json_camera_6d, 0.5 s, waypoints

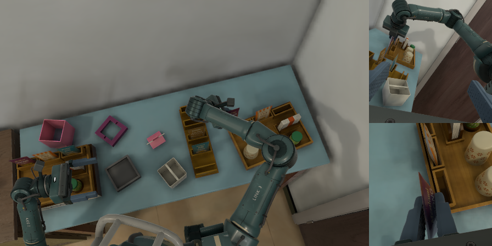R 173 -29 1182, 65 10 76, 33 86 -39, 14. L -281 166 976, 98 -18 7, 18 75 -64, 110. Base. Camera 1236, -7 -35 -93
{"right": {"position": [0.173, -0.029, 1.182], "rotation": [0.689, -0.501, -0.523, 0.327, 0.859, -0.393], "gripper": 0.014}, "left": {"position": [-0.281, 0.166, 0.976], "rotation": [-0.066, -0.639, -0.767, 0.180, 0.748, -0.639], "gripper": 0.110}, "base": [0.000, 0.000, 0.000]}

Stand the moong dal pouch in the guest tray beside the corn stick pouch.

{"right": {"position": [0.225, -0.024, 1.182], "rotation": [0.677, -0.533, -0.508, 0.361, 0.842, -0.401], "gripper": 0.013}, "left": {"position": [-0.281, 0.166, 0.976], "rotation": [-0.066, -0.639, -0.767, 0.181, 0.748, -0.639], "gripper": 0.110}, "base": [0.000, 0.000, 0.000]}
